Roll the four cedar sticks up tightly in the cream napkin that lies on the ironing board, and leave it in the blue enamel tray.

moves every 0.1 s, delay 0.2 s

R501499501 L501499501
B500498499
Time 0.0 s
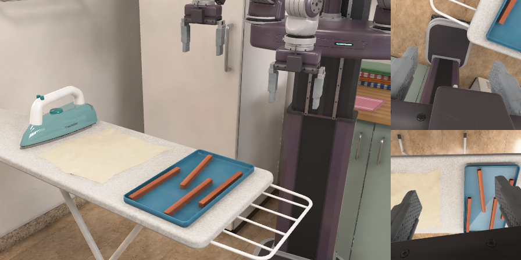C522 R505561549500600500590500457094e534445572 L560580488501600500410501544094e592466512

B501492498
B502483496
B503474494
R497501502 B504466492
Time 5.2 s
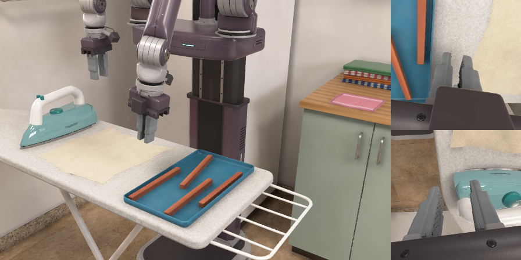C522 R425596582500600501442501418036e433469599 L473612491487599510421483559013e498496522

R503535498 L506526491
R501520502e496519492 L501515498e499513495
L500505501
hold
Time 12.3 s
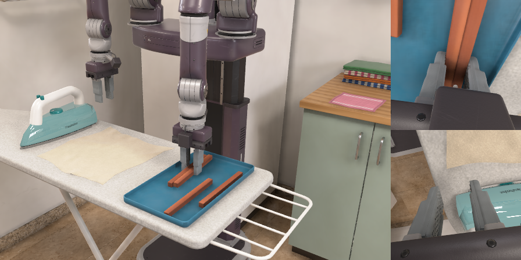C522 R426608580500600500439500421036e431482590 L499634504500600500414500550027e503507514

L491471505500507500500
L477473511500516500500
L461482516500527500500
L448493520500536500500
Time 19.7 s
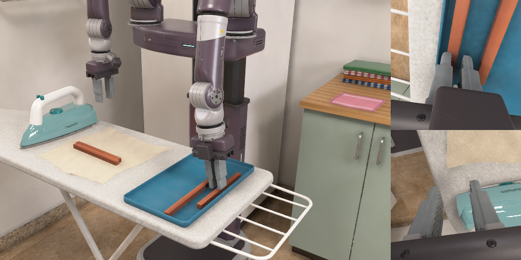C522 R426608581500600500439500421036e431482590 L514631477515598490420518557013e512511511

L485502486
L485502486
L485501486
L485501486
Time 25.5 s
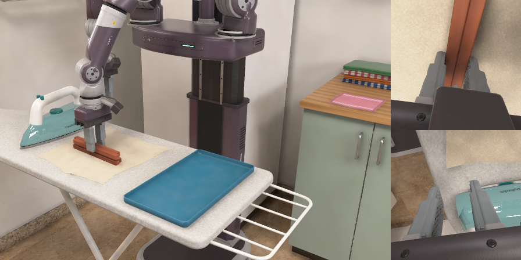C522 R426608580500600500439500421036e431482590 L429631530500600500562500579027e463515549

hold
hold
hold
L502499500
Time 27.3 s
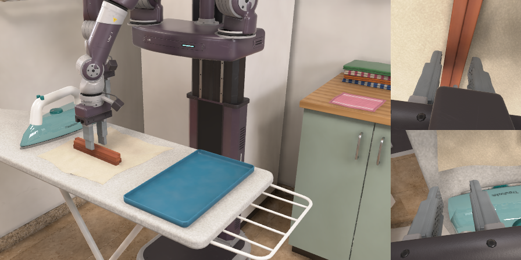C522 R420611570500600500439500421036e429485587 L429624528500600499562500579036e465510549

R472511444 L505496453
R472511444 L506501447
R472511444499501501500 L506501446
R474513446 L506506455
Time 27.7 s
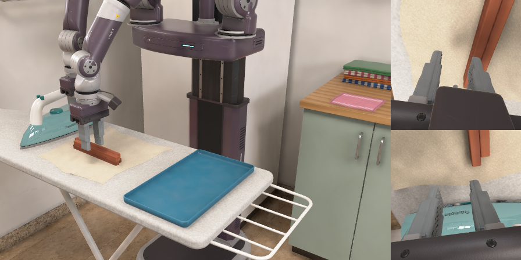C522 R409615550500600501439501421036e425496579 L430622511500600500562500579036e469514540

R478517453 L504514471
R482521462 L503515486
R487523471 L501508496
R492519482
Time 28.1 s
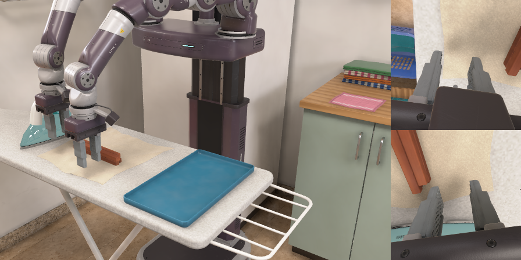C522 R399622530500600501438501421036e421514572 L432627497501600500562499579036e472525533

R497509493
R500501499
R501499500499500500500 L501499501
hold
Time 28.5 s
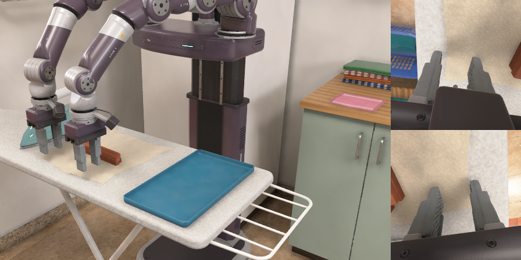C522 R397627525500600500438500421036e421523571 L432628497500600500562500579036e472526533

hold
R498505499 L500507499
R496512497 L499513498
R497514497 L499515499
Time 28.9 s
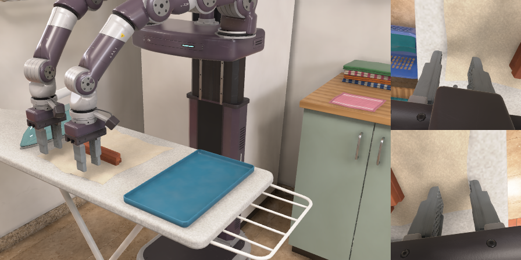C522 R396629524500600500438500421036e420524571 L431630497501600500562500579036e472527533

R499511499 L500511499500501501500
R500509501 L501510501
R501509501 L501509501
L501505501
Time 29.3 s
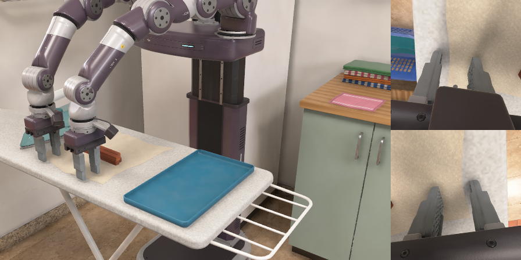C522 R395634523500600500438500421036e420531571 L431635496500600500562500578036e473535533

hold
R501505501 L501504501
hold
R501505501500500500464 L501504501500499500464
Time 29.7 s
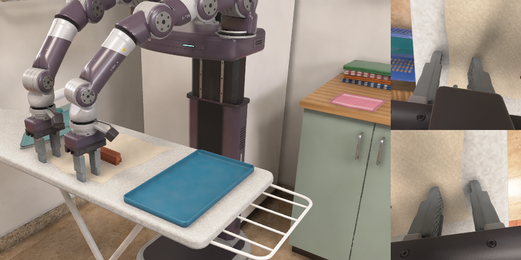C522 R395634523500600500438500421036e420533571 L431635496500600500562500578036e473536533

R501503501
R501502500
R500502501
hold
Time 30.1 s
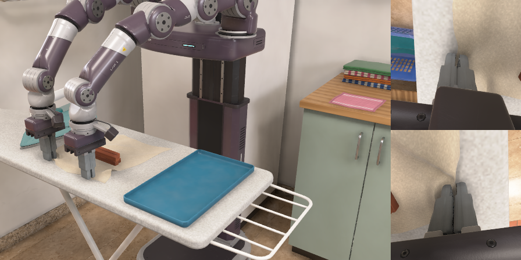C522 R395634523500600500439500421001e420533571 L431635496500600500562500579004e473537533

hold
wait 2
R503493505 L506496507
R506483509 L510487512
R509475513 L514480518
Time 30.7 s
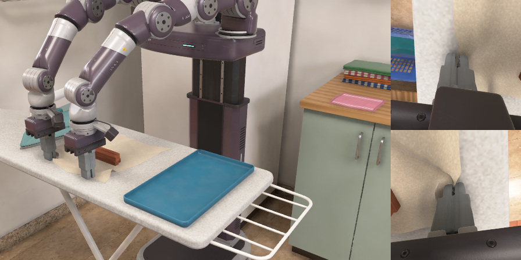C522 R396633524500600500439500421001e420531571 L431634496499600500562501579002e473534533

R512473516 L514475519
R513474518 L515473519
R514477519 L516476520
R516481521 L517480521
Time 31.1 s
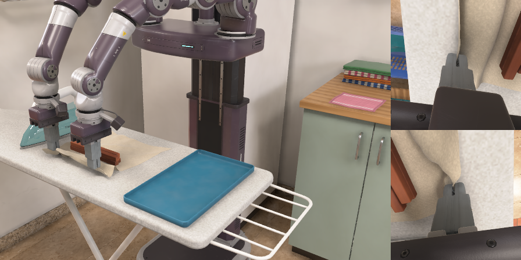C522 R400623529500600500438500421001e422515572 L436625503499600499562501579001e473516534

R517488522 L518486523
R517498523 L519497523
R516507523 L519507523
R515512521 L517513521
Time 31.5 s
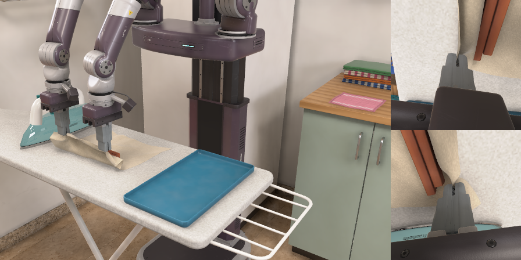C522 R407619538500600500439500421001e425505575 L443620512499600500562501579001e474504538

R513513518 L514514519
R509509512 L509510512
hold
hold
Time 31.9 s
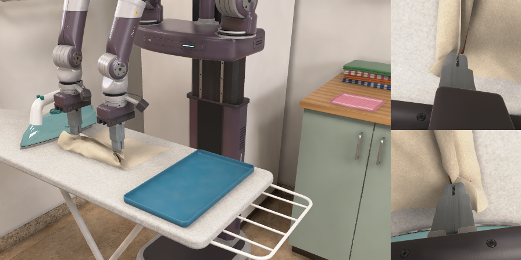C522 R411623544500600500438500421001e426505575 L449625519500600500562500579001e474505539

hold
hold
hold
hold
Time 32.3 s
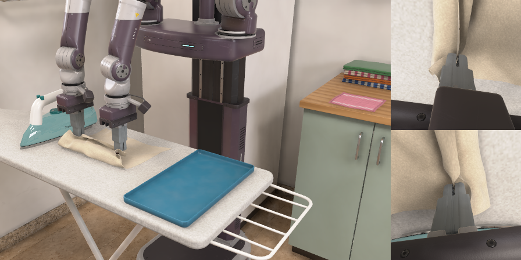C522 R412624545500600500439500421001e426505575 L449625519500600500562500579001e474505539

hold
R501499501500500500535 L501499501500500500534
hold
hold
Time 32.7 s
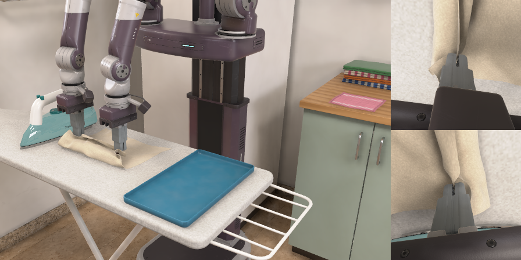C522 R412624545500600500439500421010e426505575 L449625519500600500562500579004e474505539

hold
R501499502 L502499501
R507497510 L507498508
R514495519 L513496517
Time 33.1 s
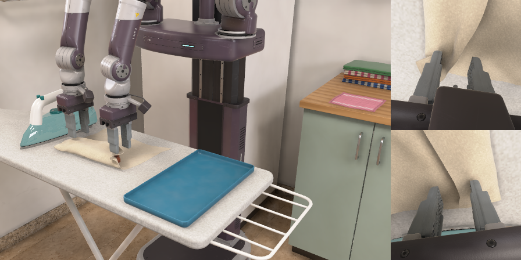C522 R412624545500600500439500421036e426505575 L449625519500600500562500579035e474505539

R523496530 L521497528
R530498539 L528499536
R533501544 L530501539
R532503543 L529503538
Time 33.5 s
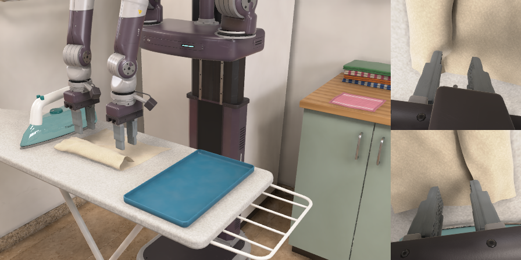C522 R419623554500600500439500421036e430499577 L456624527500600500562500579035e475500542

R526506535 L524507531
R519509527e507505494 L518509523
R510507514e502505492 L510506512
R504503505500500500500e500502495 Le496503499
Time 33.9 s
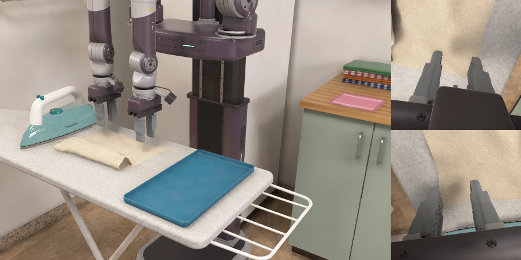C522 R432625571500600500439500421036e435499578 L468627542500600500562500579035e474500547

L501500501
L500499501500500500500
hold
hold
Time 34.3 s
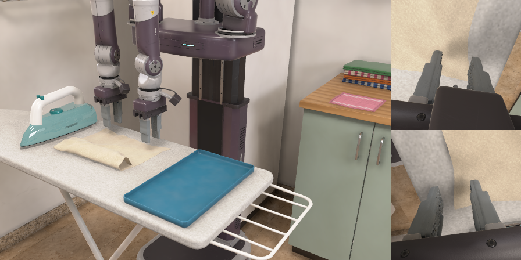C522 R433626572500600500438500421036e435499576 L468628543500600500562500579035e474500548

hold
hold
L500500501
hold
hold
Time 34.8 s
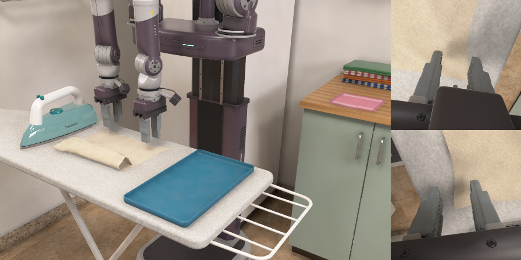C522 R433626572500600500439500421036e435499576 L468628543500600500562500579035e474501548

L501499501
hold
R500502499 L502502502
R498509497 L503509504
R497514497 L504514505
R498514498 L503513504
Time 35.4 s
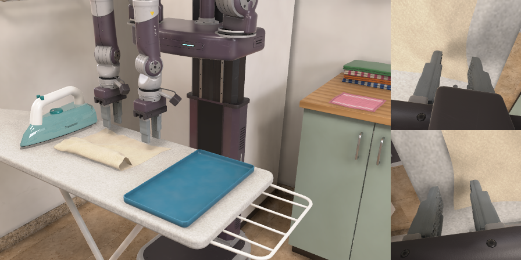C522 R432629571500600500439500421036e434501576 L469630544500600500562500579035e474502548

R500512499 L501511502
R501510500 L501510501
R501508501 L501508501
hold
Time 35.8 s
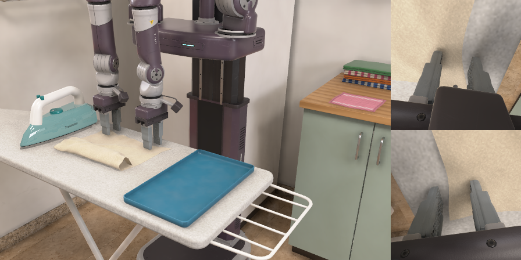C522 R432634570500600500439500421037e434507574 L469635545500600500562500579035e472507548

hold
hold
R500502501501501500463 L501504501501500500464
hold
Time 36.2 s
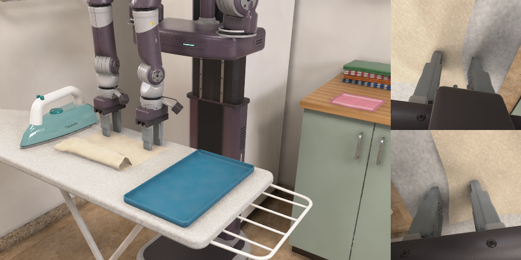C522 R432634570500600499439499421036e433507574 L469635545499600499562501579035e472508548

L503505502
L504505503
hold
hold
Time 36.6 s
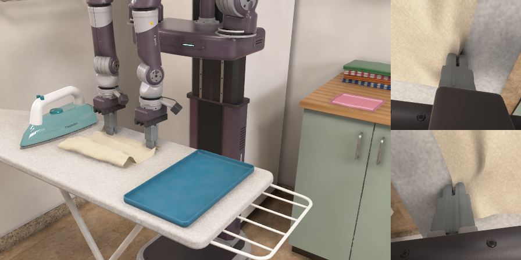C522 R432634570500600500438500422002e434507574 L468635544499600499562501579002e473507547

Le495504498
R501499502500500500500 L503502502
R499489499 L502491500
R496476496 L499478497
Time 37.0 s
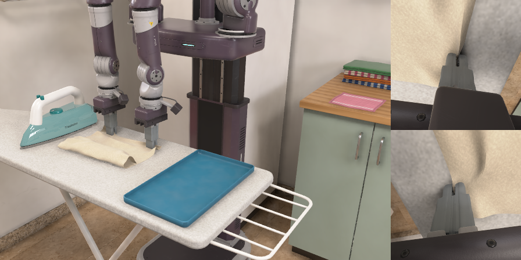C522 R432634570500600500438500421002e434507574 L468635544499600500562501579002e472507547

R494466492 L495466492500500499500
R491463489e499468514 L492462489
R487466484 L488464483
R482471477 L483470477
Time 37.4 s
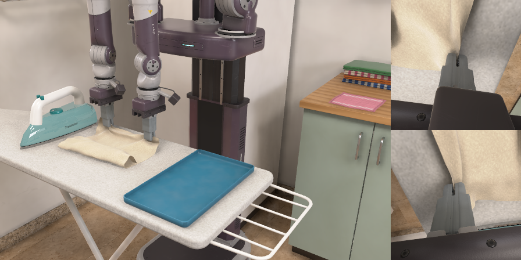C522 R429622566500600499438499421002e434496578 L466623541500600500562501579002e475496548

R476477468 L477476469
R471484462 L472483462
R470492460 L470491460
R471498461 L471497461
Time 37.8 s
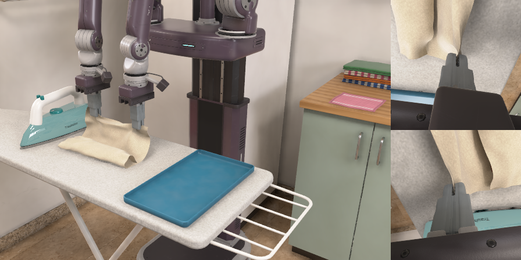C522 R418612552500600500438500421002e431491580 L455612527500600501562499579002e478491545

R473507465 L473506465
R477514471 L477514470499500501500
R485520479 L484520478
R491523487 L490523487
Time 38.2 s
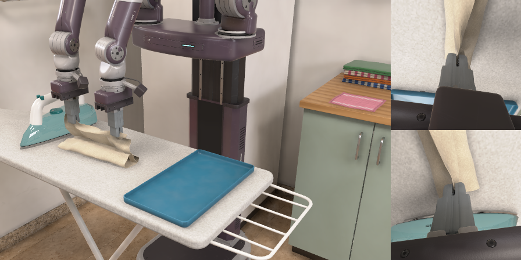C522 R407615539500600501438501421002e425500575 L445615514501600501562499579002e476500539

R495525493 L494525493
R497525496 L496526496
R498526498 L498526497
R498523498 L498522497
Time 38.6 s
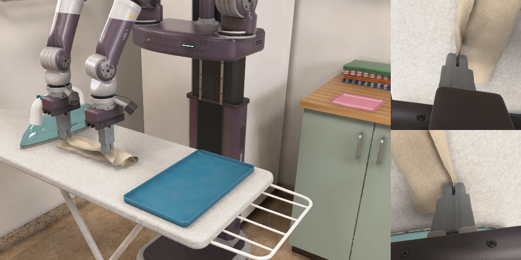C522 R404626535500600500438500421002e423512572 L441627509500600500562499578002e473512536

R499514499 L499513499
hold
L502500502
hold
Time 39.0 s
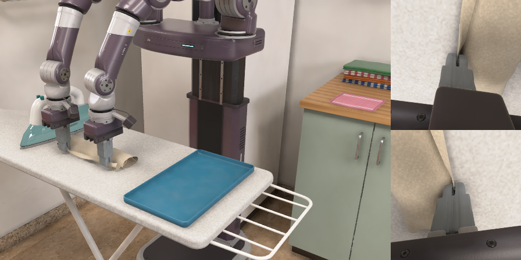C522 R403631534500600500438500421002e422518572 L440632509500600500562500579002e473518536

hold
hold
R501499501500500500534 L501499500500500500534
R501499501
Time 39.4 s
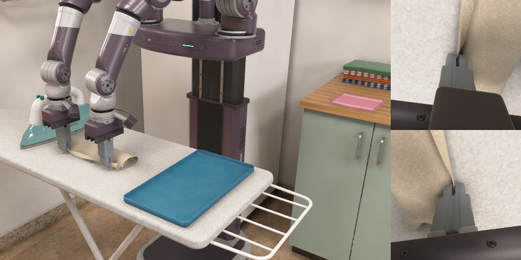C522 R403631534500600500438500421002e422518572 L441632509500600500562500579002e473518536

L501499501
hold
R500498501 L500498501
R500487500 L500491500
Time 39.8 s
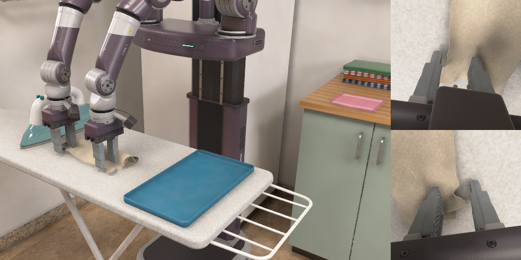C522 R403631534500600500438500421036e422518572 L441632509500600500562500579036e473518536

R500473500 L500483500
R500460506 L499476500
R500455516 L498474502
R506463534 L495477510
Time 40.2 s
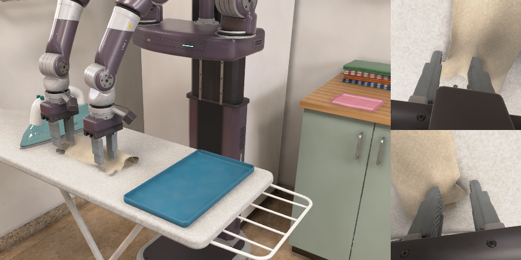C522 R403622534499600499438499421036e423509573 L440626508500600500562500579036e473513536

R514476551 L492483520
R525489560 L489490528
R532497559 L488495531
R538501557 L488498533
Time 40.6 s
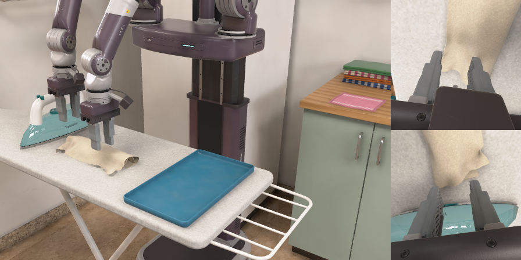C522 R409611552499600499438499421036e425492582 L437619515500600500562501579036e472506541

R538502553 L489499533
R533501546 L489500530
R525500535 L491499525
R515500521 L495499515
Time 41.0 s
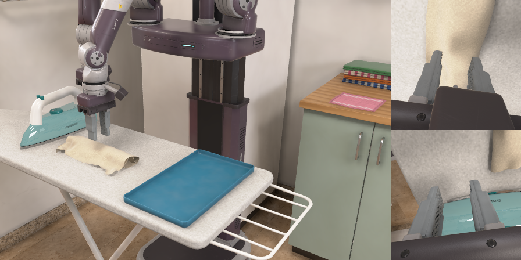C522 R425611575499600499438499421036e430486587 L432619530500600499562500579036e467504549

L499499506
R502500502
hold
L501499500
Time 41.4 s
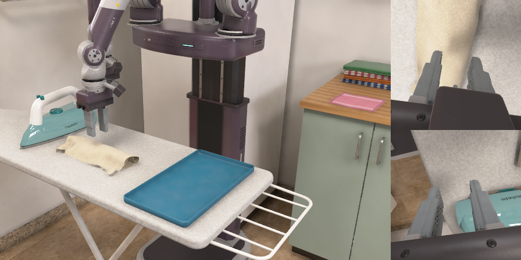C522 R427612578500600500438500421036e432485588 L431618532500600500562500578036e466504551

hold
hold
L501504500500500500539
L501510500
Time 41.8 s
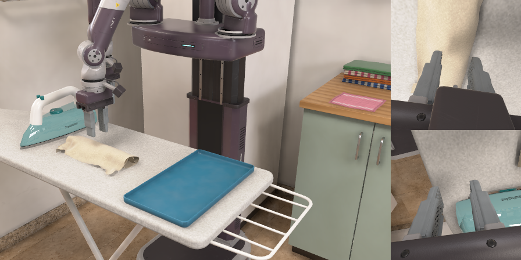C522 R427612578500600500438500421036e432485588 L431618532500600500562500578036e466504551

L501513500
L501515500
L501518500
L501521501
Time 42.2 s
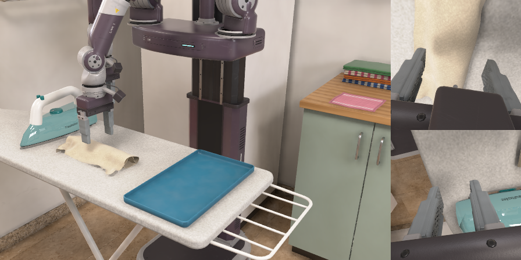C522 R427612578500600500438500421036e432485588 L430625532500600500562500578075e465508551

L501522501
L501520501
L501513500
hold
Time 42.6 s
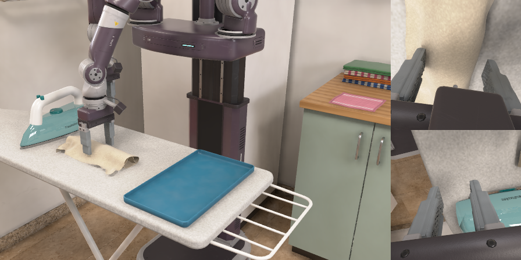C522 R427612578500600500438500421036e432485588 L431633532500600500562500578075e464517550

hold
L501499501
hold
L501499501500500500476
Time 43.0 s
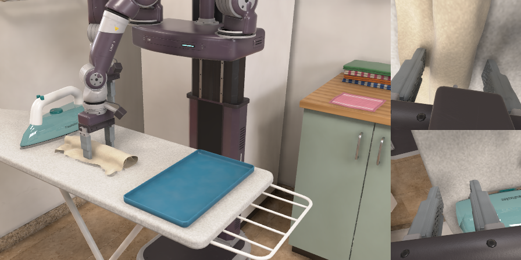C522 R427612578500600500438500421036e432485588 L431634532500600500562500578075e464518550

hold
hold
hold
hold
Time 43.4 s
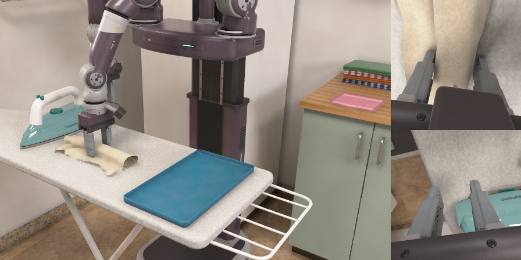C522 R427612578500600500438500421036e432485588 L431634532500600500562500578051e464518550

hold
L501499500500500500497
L501499500500500500496
hold
L501500501500500500497
hold
